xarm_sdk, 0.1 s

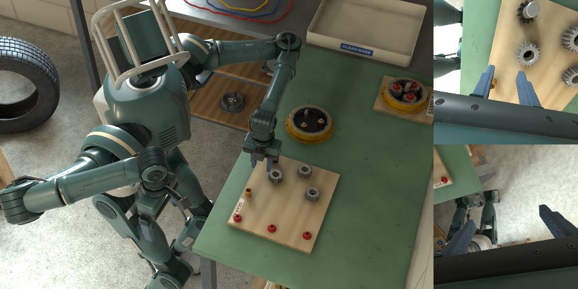R 260 -325 335, 0 0 -100, 0 -100 0, 110. L 355 108 93, 1 1 -100, 100 9 1, 38. Base. Camera 730 -944 1500, -29 58 -76, 90 43 -2
right.set_servo_cartesian([260.1, -325.3, 335.1, 180.0, 0.0, 0.0])
right.set_gripper_position(850)
left.set_servo_cartesian([355.1, 107.7, 93.0, 179.6, -0.5, 95.0])
left.set_gripper_position(297)
base.move(0.0, 0.0, 0.0)

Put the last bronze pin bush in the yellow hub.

right.set_servo_cartesian([260.0, -325.2, 335.2, 180.0, 0.0, 0.0])
left.set_servo_cartesian([345.7, 59.8, 89.5, 179.7, -0.5, 99.6])
base.move(-0.1, 0.1, 0.0)
